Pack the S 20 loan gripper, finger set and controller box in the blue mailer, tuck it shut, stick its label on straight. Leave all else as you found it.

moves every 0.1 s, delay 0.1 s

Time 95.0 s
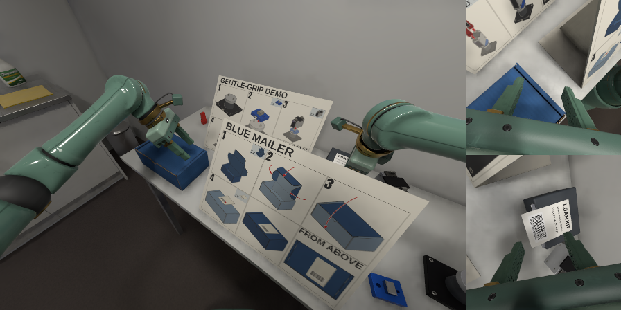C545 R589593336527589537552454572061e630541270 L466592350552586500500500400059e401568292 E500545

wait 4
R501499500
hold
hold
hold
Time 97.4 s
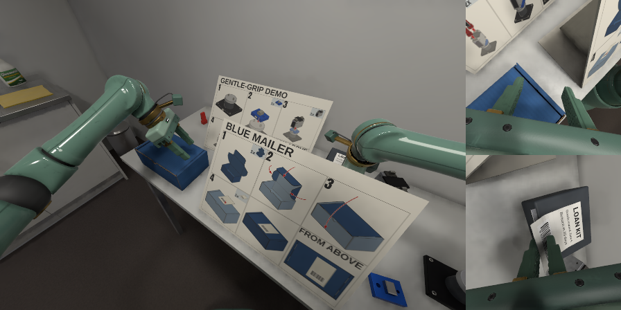C545 R591605340527589537552455572012e629546270 L466592350552586500500500400059e401568292 E500545

R499497499
hold
hold
R500500499500500500487
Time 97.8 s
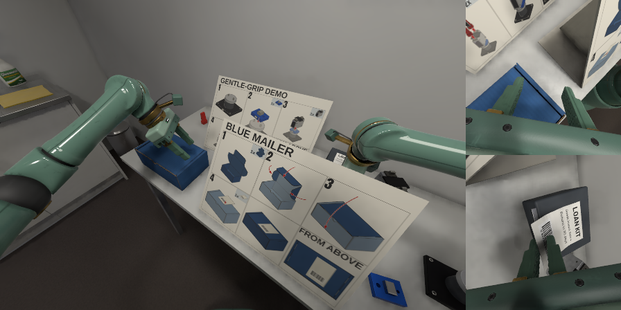C545 R591604340527589537552455572012e629546271 L466592350552586500500500400059e401568292 E500545

hold
hold
hold
hold
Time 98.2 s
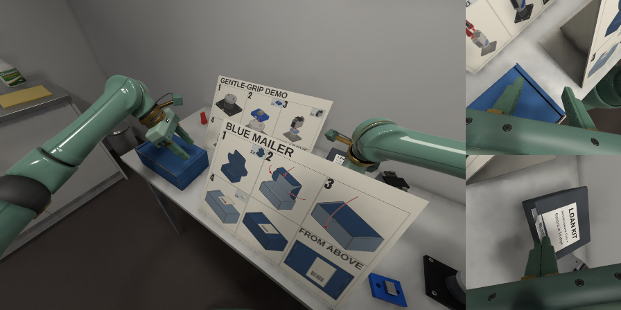C545 R591604340527589537552454572000e629546271 L466592350552586500500500400059e401568292 E500545

hold
R500490500502500499500
R500479500504500497500
R502467502506500496500
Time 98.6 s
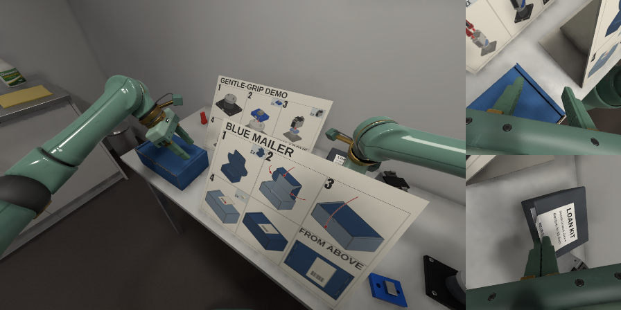C545 R591602340528588538552453571000e629545270 L466592350552586500500500400059e401568292 E500545

R503462504507500495500
R503455503507500495500
R501450501506500495500e499481501
R499447498505500496500e499478501
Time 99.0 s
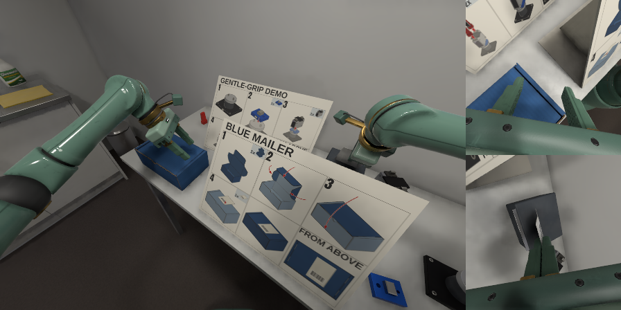C545 R592584341534582547548442566000e630541269 L466592350552586500500500400059e401568292 E500545

R496445495504500497500
R495446493503501498500
R495445493502501498500
R495445493502500498500
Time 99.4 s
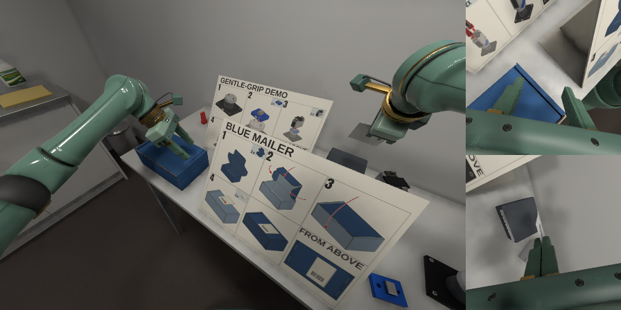C545 R591561339537577551546437562000e630531270 L466592350552586500500500400059e401568292 E500545

R494445493
R494447493501500498500
R495451493502501498500
R497463494
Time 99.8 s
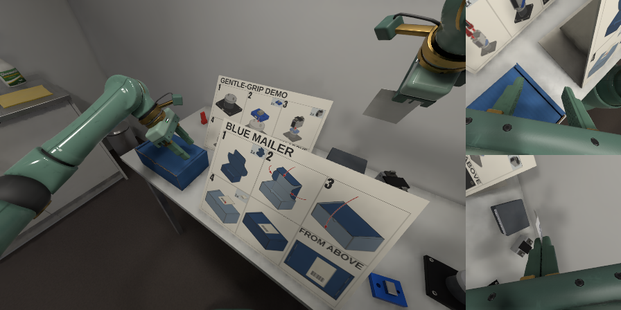C545 R588538336539575553544434561000e627519270 L466592350552586500500500400059e401568292 E500545

R498475496
R499487498
hold
hold
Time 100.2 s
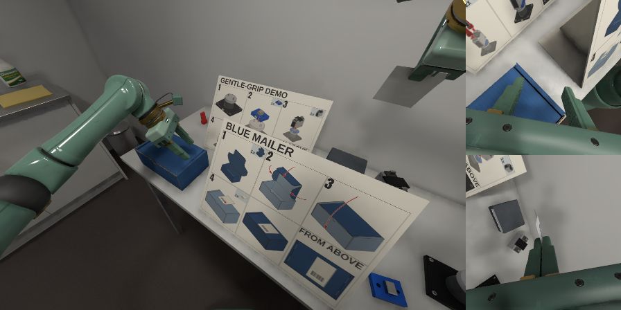C545 R587529335540575554544433560000e624512270 L466592350552586500500500400059e401568292 E500545

hold
B501504498
B501511494
B502520490
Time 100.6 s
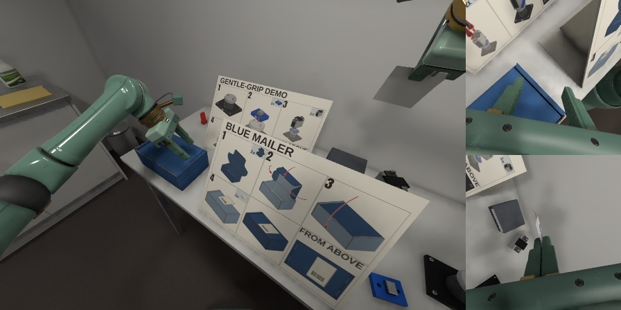C545 R587529335540575554544433560000e624512270 L466592350551586500500500400059e401568292 E500545

B503529486
B505536482
B506543479
B506550476
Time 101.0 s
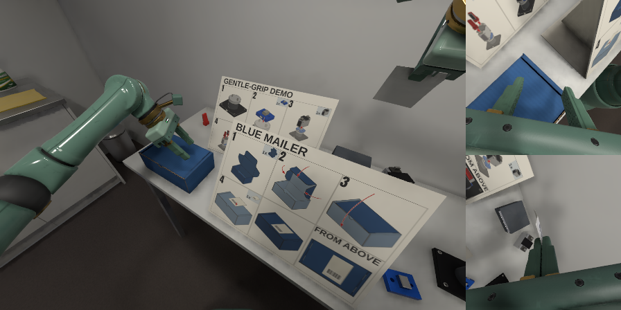C545 R588529335540574554544433560000e626512271 L466592350551586500500500400059e403568291 E500545

B507556473
B508559471
B509563469
R500500501 B509565468
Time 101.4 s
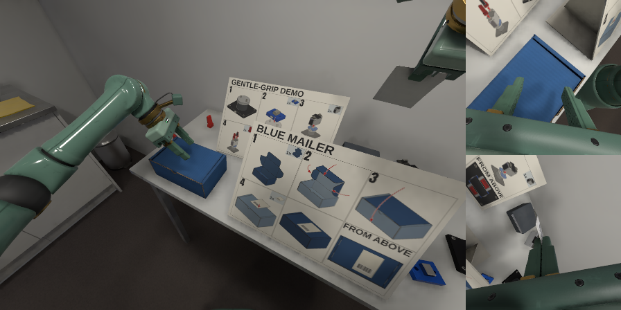C545 R588529335540574554544433560000e627512271 L466592350552586500500500400059e404568291 E500545

B509566467
B509566467
B509565468
B509562470
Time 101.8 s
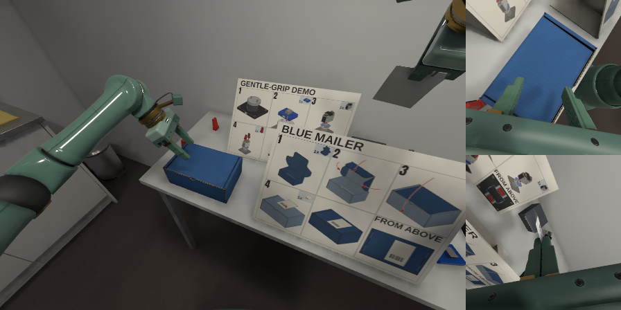C545 R588529335540574554544433560000e627512271 L466592350552586500500500400059e404568291 E500545

B508559471
B507554473
B506549476
B505543479
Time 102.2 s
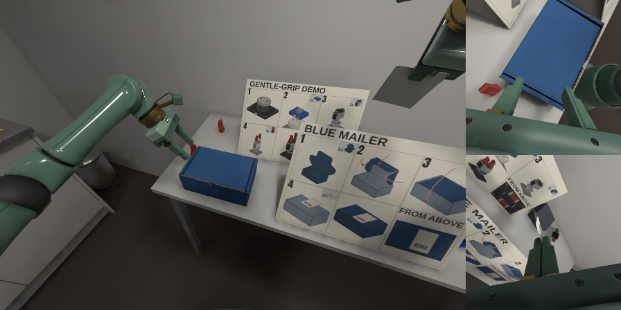C545 R588529335540574554544433560000e627512271 L466592350552586500500500400059e404568291 E500545

B505535483
B504527487
B502519491
B501510495
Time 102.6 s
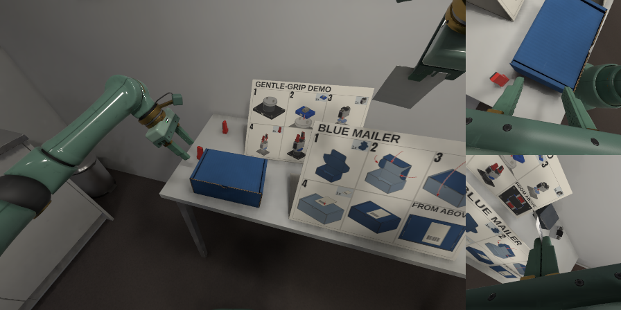C545 R588529335540574554544433560000e626512270 L467592350552586500500500400059e402568291 E500545

hold
hold
hold
hold
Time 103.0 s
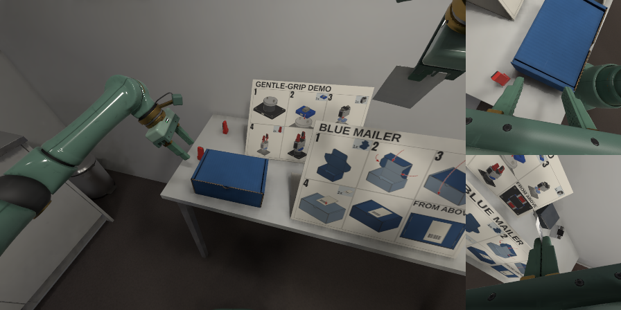C545 R587529335540575554544433560000e624512270 L466592350552586500500500400059e401568292 E500545

hold
hold
hold
R491500500500499500500 L507501498500502500500
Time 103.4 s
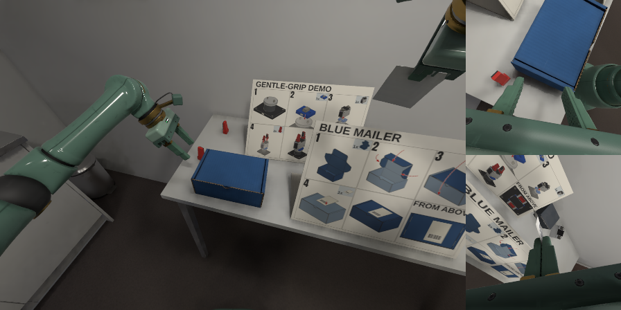C545 R588529335540575554544433560000e624512270 L466592350552586500500500400059e401568292 E500545

R479500501500498500500 L515502496500504499500
R465501502499496500500 L525503495501507499500
R455502503499495501500 L533504494501510499500
R448502503499494501500 L537505492501511498500
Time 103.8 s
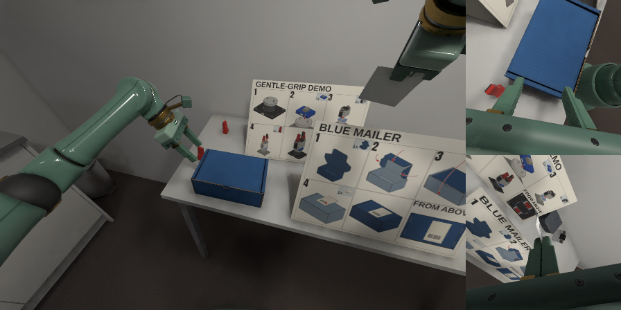C545 R577529336537575555542434562000e620509274 L475593348552585496492501400059e405569294 E500545

R446502503499494501500 L535505492501510498500
R444502502499494501500e464487525 L527503494501507499500
R444502502500494501500e462490524 L518501496501505499500
R445503503500494501500e459492523 L509501498
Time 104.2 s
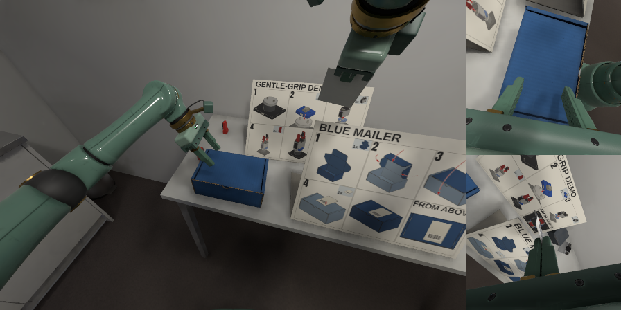C545 R554531337532576556537435566000e606502284 L488595346553584490479502402059e414570298 E500545

R445504503499494501500e459494521
R446509504499493501500e460500521
R448516504499493501500e463508521
R453526504500493501500
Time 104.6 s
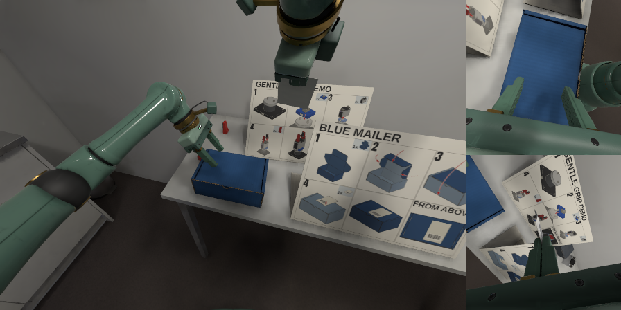C545 R531534339527577558531436570000e589499293 L489596345553584489477502403059e416571298 E500545

R458534504500493501500
R467541504499494501500
R474547503499494501500e483534518
R480551503500494501500e488540517
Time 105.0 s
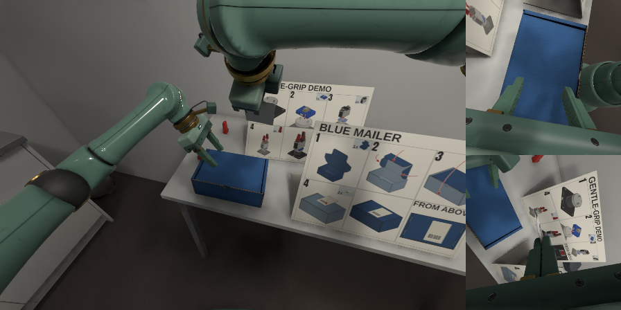C545 R514549340521578559526437574000e576507301 L489595345553584490477502403059e416571298 E500545

R484552504500495501500e492542514
R487550503500496501500e494541511
R488546502500496501500e494539508
R491536502499496501500e496531505
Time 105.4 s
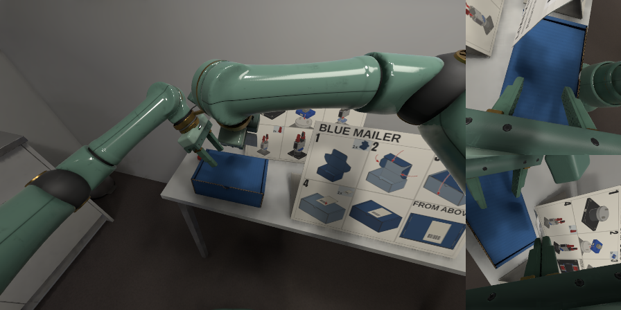C545 R507571342517578560521438576000e571524307 L489596345553584490477502403059e416571298 E500545

R494524501e497522503
R497512500500499500500
hold
hold
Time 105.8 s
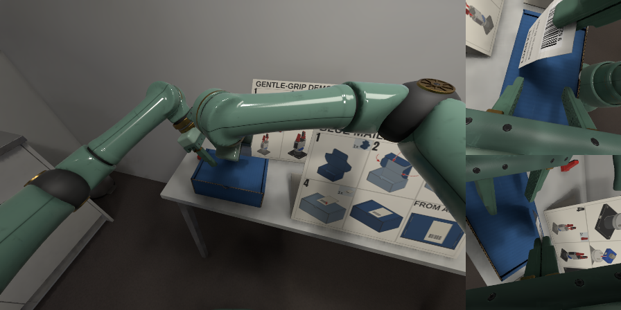C545 R505579342515579560519439577000e569533309 L489595345553584489477502403059e416571298 E500545

hold
R502507499500499500500 L501508500
R503514499501498500500 L501517501
R501517496503499500500 L500521501
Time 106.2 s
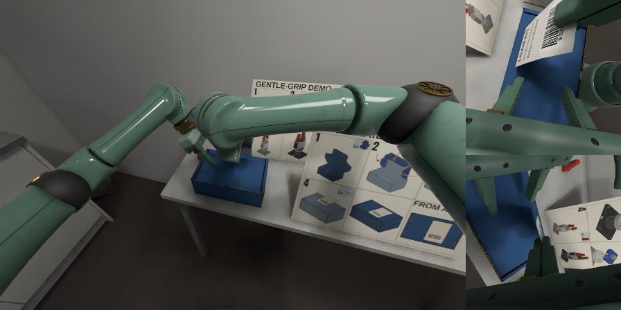C545 R505581342514579560518439577000e570534309 L489598345553584489477502403059e416571298 E500545

R499517492504500499500 L500520501
R498517489505500498500 L500517500
R498518489506500498500 L500512500
R497519489506500499500 L500509499
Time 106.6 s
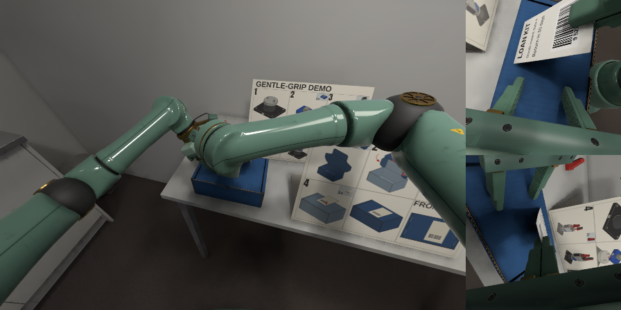C545 R505589339515574565517433572000e569538309 L490604346554583490477503403059e417575296 E500545

R498520491506500499500
R498519493506500498500
R498518493507500498500
R498516495507500499500
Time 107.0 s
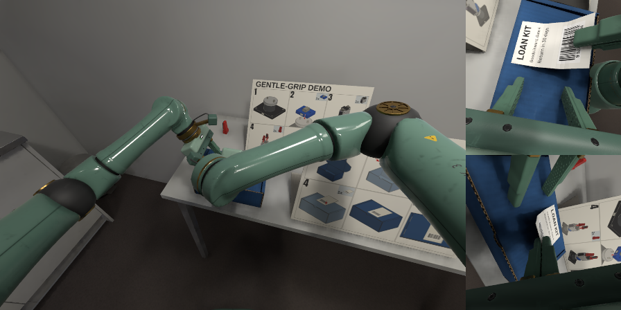C545 R504597335517567572515426566000e564542310 L489604346554583490477503403059e417576296 E500545

R499513497506500499500e492512499
R500507499504500499500
hold
R500500500
